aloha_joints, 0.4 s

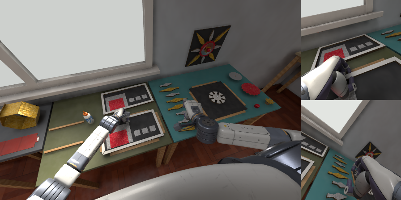R joints -7 68 -39 137 -23 -70 92, 418 -309 172, 41 -11 -91, 88 -23 42, 15, tips 17 26 106, 17 68 108, 7 43 74, -10 41 66, -21 39 59. L joints 24 14 -49 76 12 -39 58, 572 -10 4, 4 -44 -89, -100 -1 -4, 4, tips 18 -33 106, 18 -59 108, 7 -43 68, -10 -41 61, -22 -40 55. Torso joints 800. Base. Camera 122 -23 726, 59 -19 -78, -30 -95 0
[0.414, 0.238, -0.854, 1.334, 0.206, -0.678, 1.017, 0.04, 0.018, -0.033, 0.106, 0.018, -0.059, 0.108, 0.007, -0.043, 0.068, -0.010, -0.041, 0.061, -0.022, -0.040, 0.055, -0.122, 1.187, -0.678, 2.383, -0.405, -1.222, 1.603, 0.16, 0.017, 0.026, 0.106, 0.017, 0.068, 0.108, 0.007, 0.043, 0.074, -0.010, 0.041, 0.066, -0.021, 0.039, 0.059, 0.800, 0.000, 0.000, 0.000]

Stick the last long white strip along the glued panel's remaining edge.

[0.414, 0.238, -0.853, 1.337, 0.206, -0.681, 1.018, 0.15, 0.017, -0.023, 0.108, 0.017, -0.068, 0.108, 0.007, -0.043, 0.070, -0.010, -0.041, 0.063, -0.022, -0.040, 0.056, -0.122, 1.188, -0.677, 2.383, -0.404, -1.222, 1.603, 0.16, 0.017, 0.026, 0.106, 0.017, 0.069, 0.108, 0.007, 0.043, 0.074, -0.010, 0.040, 0.065, -0.021, 0.039, 0.059, 0.800, 0.000, 0.000, 0.000]
